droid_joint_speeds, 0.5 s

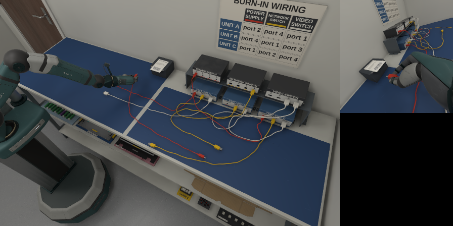R joints -58 46 95 -23 75, 416 640 971, -16 85 -51, 99 13 -9, 1, tips 16 36 124, 16 58 126, 7 45 63. Torso joints 632. Base. Camera 1152 -54 1819, -37 50 -78, 87 49 -10

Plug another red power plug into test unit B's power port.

[0.01, 0.03, -0.06, 0.03, 0.00, 1.00, 0.000, -0.013, 0.005, -0.002, 0.011, 0.004, 0.000, 0.000, -0.002, 0.000, 0.000, 0.000, 0.000]
